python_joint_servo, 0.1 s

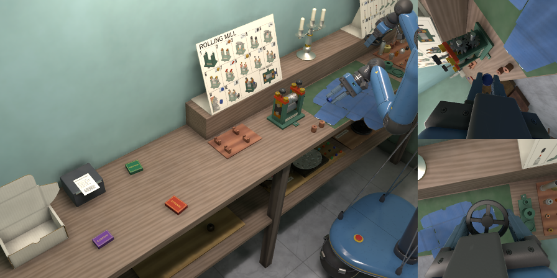R joints 5 8 127 1 -110 -5, 509 -249 212, 42 -2 -91, 0 -100 2, 80. L joints -40 -3 108 -56 -111 -37, 411 166 118, 33 73 -59, -71 -22 -67, 23. Torso joints 757. Base. Camera -396 1547 1224, 57 -48 -67, -64 -77 1
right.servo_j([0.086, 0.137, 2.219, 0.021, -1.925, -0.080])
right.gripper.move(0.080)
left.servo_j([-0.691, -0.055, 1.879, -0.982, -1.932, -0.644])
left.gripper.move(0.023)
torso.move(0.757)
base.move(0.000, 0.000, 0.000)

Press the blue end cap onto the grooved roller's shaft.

right.servo_j([0.087, 0.138, 2.218, 0.021, -1.924, -0.080])
right.gripper.move(0.070)
left.servo_j([-0.673, -0.015, 1.817, -1.006, -1.935, -0.704])
left.gripper.move(0.000)
